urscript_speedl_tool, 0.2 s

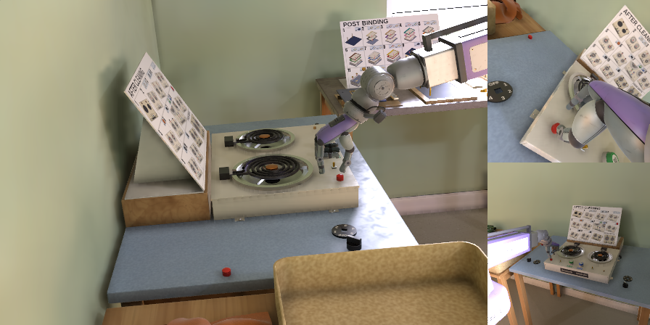R 173 567 1262, 0 100 0, -100 0 -3, 16, tips 15 23 122, 16 73 123, 6 36 87, -9 31 78, -18 32 70. Base. Camera 662, -3 39 92, 100 8 0

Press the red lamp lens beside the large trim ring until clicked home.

speedl(in_tool([-0.002, 0.002, 0.021, 0.00, 0.02, -0.02]), a=5)
rq_move(210)
set_thumb([0.000, 0.000, 0.000])
set_index([0.000, 0.000, 0.000])
set_middle([0.000, 0.000, 0.000])
set_ring([0.000, 0.000, 0.000])
set_little([0.000, 0.000, 0.000])
set_base([0.000, 0.000, 0.00])
